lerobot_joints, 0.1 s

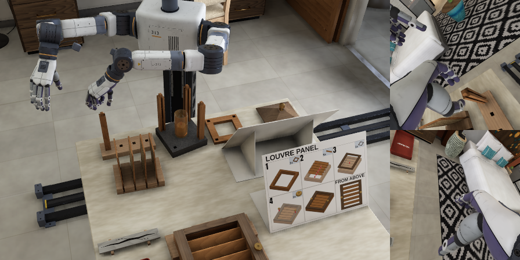R joints 106 42 -75 76 -105 86 -148, 668 -273 1131, 0 0 -100, 100 0 0, 96, tips 15 -12 123, 21 106 124, 4 106 125, -13 107 122, -28 104 102. L joints 106 7 -91 77 98 -59 13, 557 -147 1029, -1 0 -100, -50 86 1, 39, tips 15 -20 124, 24 -74 125, 7 -74 125, -10 -40 66, -22 -39 59. Torso joints 601. Base. Camera 1735 462 2125, -71 -14 -69, -21 98 2
{"right_j1.pos": 105.9, "right_j2.pos": 42.2, "right_j3.pos": -75.4, "right_j4.pos": 75.5, "right_j5.pos": -105.0, "right_j6.pos": 86.3, "right_j7.pos": -148.2, "right_grip.pos": 100, "right_thumb_x.pos": 15.0, "right_thumb_y.pos": -12.1, "right_thumb_z.pos": 123.1, "right_index_x.pos": 21.1, "right_index_y.pos": 105.7, "right_index_z.pos": 124.2, "right_middle_x.pos": 4.0, "right_middle_y.pos": 106.3, "right_middle_z.pos": 125.3, "right_ring_x.pos": -12.5, "right_ring_y.pos": 106.7, "right_ring_z.pos": 121.6, "right_little_x.pos": -28.1, "right_little_y.pos": 104.4, "right_little_z.pos": 102.2, "left_j1.pos": 106.1, "left_j2.pos": 6.8, "left_j3.pos": -90.9, "left_j4.pos": 77.4, "left_j5.pos": 97.9, "left_j6.pos": -58.6, "left_j7.pos": 13.3, "left_grip.pos": 41, "left_thumb_x.pos": 14.6, "left_thumb_y.pos": -19.6, "left_thumb_z.pos": 123.9, "left_index_x.pos": 23.8, "left_index_y.pos": -73.8, "left_index_z.pos": 125.2, "left_middle_x.pos": 6.6, "left_middle_y.pos": -73.9, "left_middle_z.pos": 125.0, "left_ring_x.pos": -9.8, "left_ring_y.pos": -40.2, "left_ring_z.pos": 65.9, "left_little_x.pos": -21.7, "left_little_y.pos": -39.5, "left_little_z.pos": 59.4, "t1.pos": 600.5, "forward.pos": 0.0, "left.pos": 0.0, "turn_left.pos": 0.0}

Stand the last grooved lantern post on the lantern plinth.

{"right_j1.pos": 106.0, "right_j2.pos": 42.2, "right_j3.pos": -75.4, "right_j4.pos": 75.5, "right_j5.pos": -105.0, "right_j6.pos": 86.4, "right_j7.pos": -148.2, "right_grip.pos": 100, "right_thumb_x.pos": 14.9, "right_thumb_y.pos": -12.0, "right_thumb_z.pos": 123.1, "right_index_x.pos": 21.1, "right_index_y.pos": 105.6, "right_index_z.pos": 124.3, "right_middle_x.pos": 3.9, "right_middle_y.pos": 106.3, "right_middle_z.pos": 125.3, "right_ring_x.pos": -12.6, "right_ring_y.pos": 106.7, "right_ring_z.pos": 121.6, "right_little_x.pos": -28.2, "right_little_y.pos": 104.3, "right_little_z.pos": 102.2, "left_j1.pos": 105.1, "left_j2.pos": 6.5, "left_j3.pos": -92.5, "left_j4.pos": 77.4, "left_j5.pos": 97.1, "left_j6.pos": -56.2, "left_j7.pos": 13.3, "left_grip.pos": 41, "left_thumb_x.pos": 14.8, "left_thumb_y.pos": -19.3, "left_thumb_z.pos": 123.9, "left_index_x.pos": 23.8, "left_index_y.pos": -73.2, "left_index_z.pos": 125.1, "left_middle_x.pos": 6.5, "left_middle_y.pos": -73.3, "left_middle_z.pos": 124.9, "left_ring_x.pos": -9.9, "left_ring_y.pos": -40.2, "left_ring_z.pos": 65.4, "left_little_x.pos": -21.3, "left_little_y.pos": -39.5, "left_little_z.pos": 58.9, "t1.pos": 599.8, "forward.pos": 0.0, "left.pos": 0.0, "turn_left.pos": 0.0}
